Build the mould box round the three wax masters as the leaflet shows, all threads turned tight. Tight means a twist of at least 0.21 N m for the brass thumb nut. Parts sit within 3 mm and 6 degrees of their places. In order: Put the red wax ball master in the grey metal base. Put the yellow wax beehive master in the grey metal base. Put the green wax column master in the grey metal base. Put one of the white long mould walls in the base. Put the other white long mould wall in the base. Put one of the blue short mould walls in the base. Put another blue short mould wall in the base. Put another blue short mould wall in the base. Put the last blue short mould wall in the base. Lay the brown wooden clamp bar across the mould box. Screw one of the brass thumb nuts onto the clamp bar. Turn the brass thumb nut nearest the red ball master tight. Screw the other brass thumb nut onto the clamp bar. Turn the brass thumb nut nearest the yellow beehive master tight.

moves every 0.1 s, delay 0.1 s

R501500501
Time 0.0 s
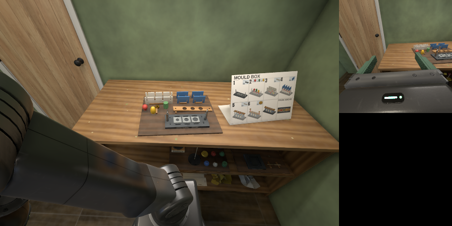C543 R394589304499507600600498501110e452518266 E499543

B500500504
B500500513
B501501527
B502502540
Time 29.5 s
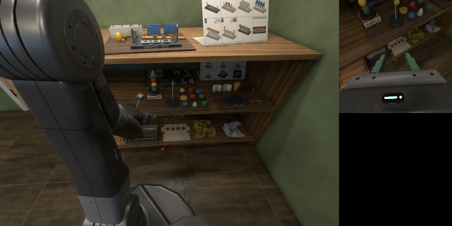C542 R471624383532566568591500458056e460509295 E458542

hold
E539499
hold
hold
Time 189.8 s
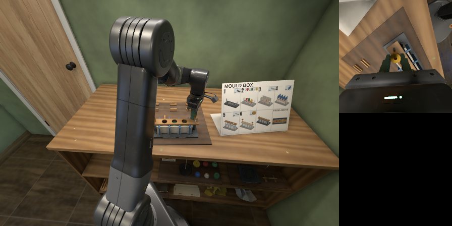C542 R530627385500600500451500413028e484519322 E466542

hold
R500499499
R502499498
R504500497
R505500497
R505500497
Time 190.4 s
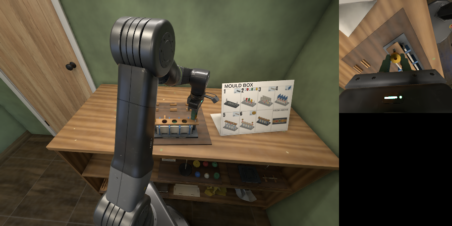C542 R531628385500600500451500413028e485519322 E466542

R504500497
R503501498
R502502498
R501503499
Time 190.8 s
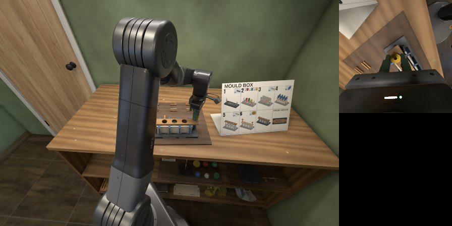C542 R533628384500600500451500413028e486519322 E466542

R500504499
R500505499
R500505499501499500500
R499505499
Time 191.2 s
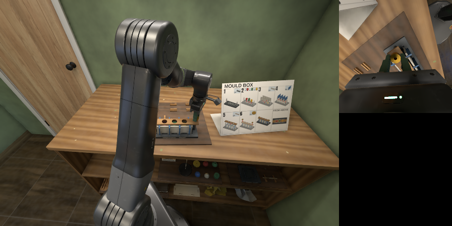C542 R534630384500600500451500413028e486520323 E466542

R499504499
R499503499
hold
hold
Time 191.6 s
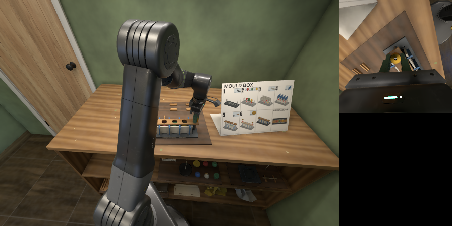C542 R534632384500600501452501412027e487520323 E466542

R499499499
hold
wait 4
R499499499500525500504
R499499499500550500500
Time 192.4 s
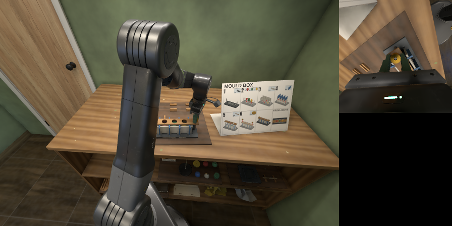C542 R534632384500600501448501414027e487520323 E466542

R499499499500559500500
R499499499500559500500
R500499499500560500500
R500499499500560500500
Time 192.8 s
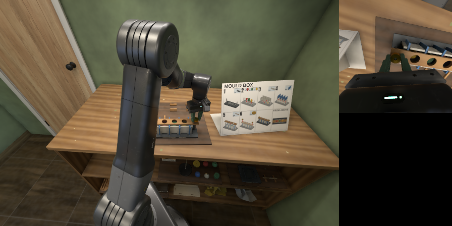C542 R534632384500600501400500496027e486520323 E466542

R500499499500560499500
R500499500500560499500
R500499499500560499500
R500499499500560499500
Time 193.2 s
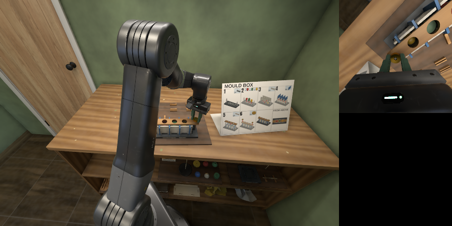C542 R534632384501600500434500575027e487521324 E466542

R500499499500560499500
R500498499500560499500
R500498499500560499500
R500498499500560499500
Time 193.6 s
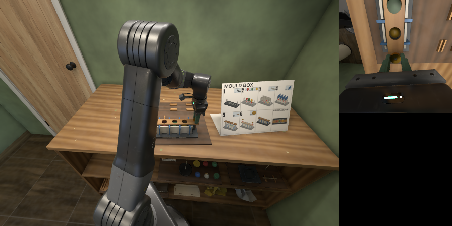C542 R534632384500600499517500599027e487521324 E466542

R500498499500560500500
R500498499500560500500
R500498499500560499500
R499498499500560500500
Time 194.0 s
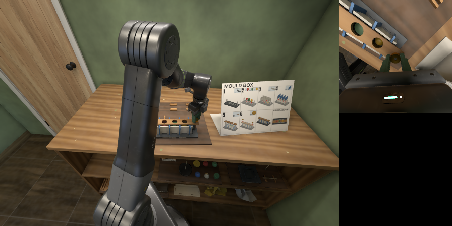C542 R534632384500600499587501549027e487521324 E466542

R499498499500559500500
R499498499500555500500
R499498499500535500500
R499498499500514500500
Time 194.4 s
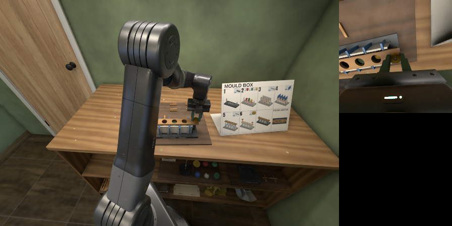C542 R533633384499600500598501478027e487521324 E466542

hold
hold
R499499499
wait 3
R499499499500500500510
R499499499500500500508
hold
hold
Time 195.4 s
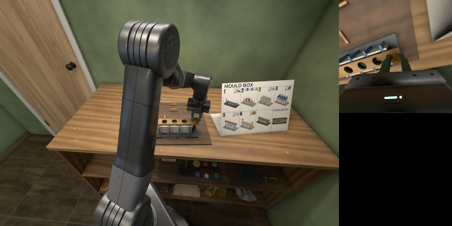C542 R533633384499600500597501475029e487521324 E466542

hold
hold
R500500499500498500500
R500499499500481500500
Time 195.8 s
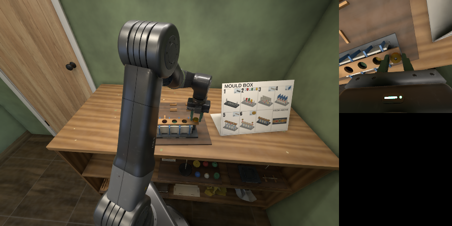C542 R533632384499600500597501476035e487521324 E466542

R500498500500459500500
R499498500500446500500
R499500499500443500500
R499500499500443500500
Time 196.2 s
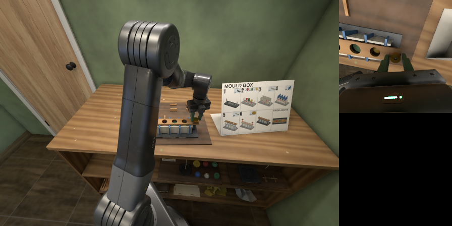C542 R534632384499600499589501546035e487521324 E466542

R500499499500443500500
R500499499500443500500
R500499499500443500500
R499499499500443500500
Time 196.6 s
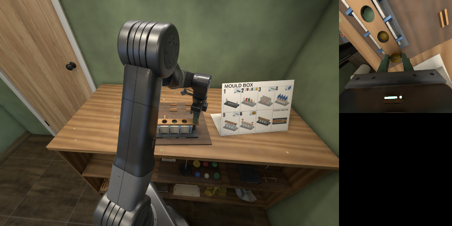C542 R534632384500600499525501597035e487521324 E466542

R499499499500443500500
R499500499500444500500
R500500499500444500500
R500499499500443500500
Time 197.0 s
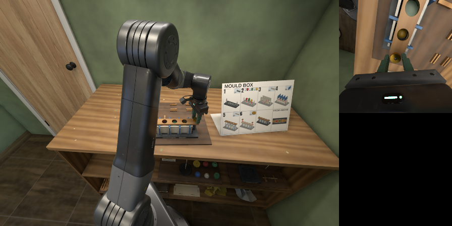C542 R534632384501600500444500583035e486521324 E466542

R500499500500443500500
R499499500500443500500
R499499499500443500500
R499499499500443500500
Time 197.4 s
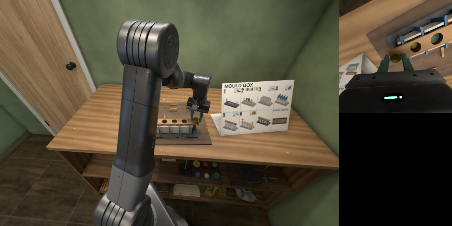C542 R534632384500600501401500513035e486520323 E466542

R499499499500443500500
R499500500500443500500
R499500499500444500500
R500499499500444500500
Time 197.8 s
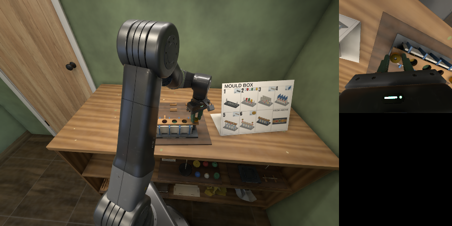C542 R534632384500600501424500435035e487521323 E466542

R500499499500443500500
R499499499500443500500
R499500499500443500500
R499499499500443500500
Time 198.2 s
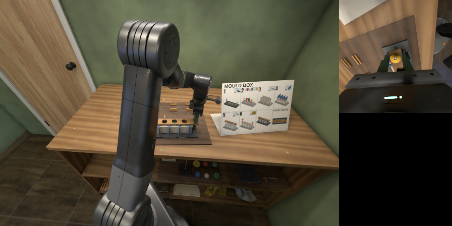C542 R534632384499600500488500401035e487521324 E466542

R499499499500445500500
R499499499500462500500
R499500499500484500500
hold
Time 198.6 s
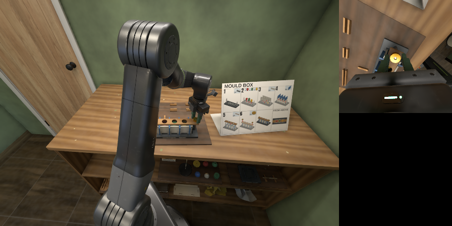C542 R533632384499600500551500414035e487521324 E466542

hold
R500499499501500500487
hold
hold
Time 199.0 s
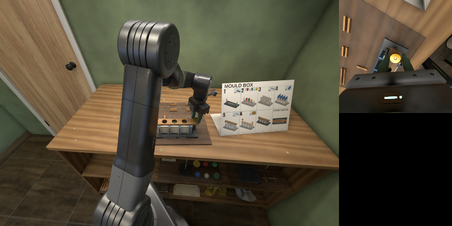C542 R534632384499600501552501414034e487521323 E466542

hold
R499499499500502500500
R499499499500520500500
R500499499500542500493
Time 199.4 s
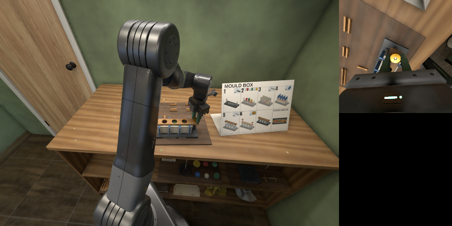C542 R533632384499600501541501409027e487521323 E466542

R500499499500553500500
R500499499500556500500
R500499499500557500500
R500499499500557500500
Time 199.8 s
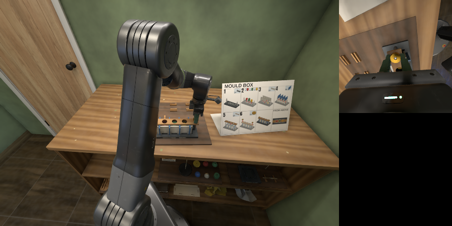C542 R534632384499600501472501404027e487520323 E466542

R500499499500557500504
R500499499500557500500
R500499498500557500500
R500499498500557500500
